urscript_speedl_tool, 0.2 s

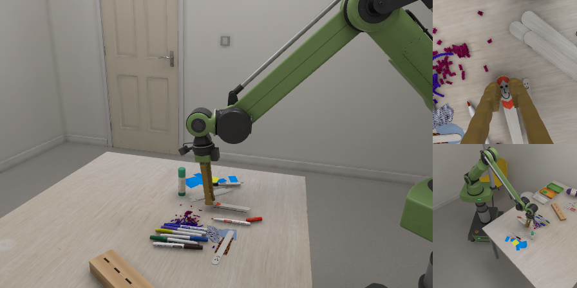R -5 510 889, 13 99 -4, 25 0 97, 11. Camera 1278, 1 34 94, 100 -3 0

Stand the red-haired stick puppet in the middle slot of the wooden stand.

speedl(in_tool([-0.010, -0.031, -0.116, 0.12, 0.05, 0.38]), a=5)
rq_move(230)
